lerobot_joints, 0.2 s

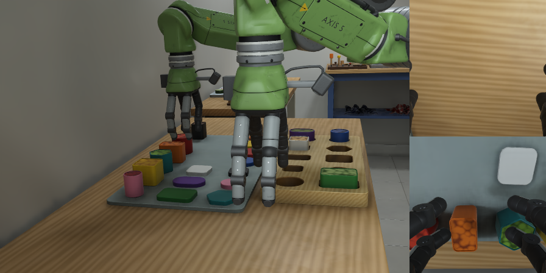R joints -24 39 10 54 133 130 66, 593 33 94, -1 0 -100, -2 100 0, 60, tips 18 -38 146, 18 38 146, -18 38 146, -18 -38 147. L joints 45 -29 81 62 119 149 -16, 341 460 138, 0 0 -100, 0 100 0, 126, tips 18 74 147, 18 -74 147, -18 -74 147, -18 74 147. Torso joints 789. Base. Camera 244 1045 342, 28 -93 -24, -96 -27 -5
{"right_j1.pos": -24.1, "right_j2.pos": 38.8, "right_j3.pos": 10.2, "right_j4.pos": 54.5, "right_j5.pos": 132.9, "right_j6.pos": 130.4, "right_j7.pos": 65.8, "right_grip.pos": 48, "right_thumb_x.pos": 18.4, "right_thumb_y.pos": -38.2, "right_thumb_z.pos": 146.3, "right_index_x.pos": 18.4, "right_index_y.pos": 37.7, "right_index_z.pos": 146.4, "right_middle_x.pos": -18.4, "right_middle_y.pos": 37.6, "right_middle_z.pos": 146.3, "right_ring_x.pos": -18.4, "right_ring_y.pos": -37.9, "right_ring_z.pos": 146.5, "left_j1.pos": 45.2, "left_j2.pos": -29.3, "left_j3.pos": 81.1, "left_j4.pos": 61.5, "left_j5.pos": 118.8, "left_j6.pos": 149.1, "left_j7.pos": -16.3, "left_grip.pos": 100, "left_thumb_x.pos": 18.4, "left_thumb_y.pos": 74.0, "left_thumb_z.pos": 146.6, "left_index_x.pos": 18.4, "left_index_y.pos": -74.1, "left_index_z.pos": 146.5, "left_middle_x.pos": -18.4, "left_middle_y.pos": -74.1, "left_middle_z.pos": 146.5, "left_ring_x.pos": -18.4, "left_ring_y.pos": 74.1, "left_ring_z.pos": 146.5, "t1.pos": 788.9, "forward.pos": 0.0, "left.pos": 0.0, "turn_left.pos": 0.0}

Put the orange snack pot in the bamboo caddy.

{"right_j1.pos": -21.3, "right_j2.pos": 48.4, "right_j3.pos": 3.2, "right_j4.pos": 45.3, "right_j5.pos": 139.7, "right_j6.pos": 119.0, "right_j7.pos": 69.9, "right_grip.pos": 48, "right_thumb_x.pos": 18.3, "right_thumb_y.pos": -38.5, "right_thumb_z.pos": 146.4, "right_index_x.pos": 18.4, "right_index_y.pos": 38.0, "right_index_z.pos": 146.4, "right_middle_x.pos": -18.4, "right_middle_y.pos": 38.0, "right_middle_z.pos": 146.3, "right_ring_x.pos": -18.4, "right_ring_y.pos": -38.3, "right_ring_z.pos": 146.5, "left_j1.pos": 45.3, "left_j2.pos": -29.4, "left_j3.pos": 81.2, "left_j4.pos": 61.5, "left_j5.pos": 118.8, "left_j6.pos": 149.2, "left_j7.pos": -16.4, "left_grip.pos": 100, "left_thumb_x.pos": 18.4, "left_thumb_y.pos": 74.0, "left_thumb_z.pos": 146.6, "left_index_x.pos": 18.4, "left_index_y.pos": -74.1, "left_index_z.pos": 146.5, "left_middle_x.pos": -18.4, "left_middle_y.pos": -74.1, "left_middle_z.pos": 146.5, "left_ring_x.pos": -18.4, "left_ring_y.pos": 74.1, "left_ring_z.pos": 146.5, "t1.pos": 788.8, "forward.pos": 0.0, "left.pos": 0.0, "turn_left.pos": 0.0}
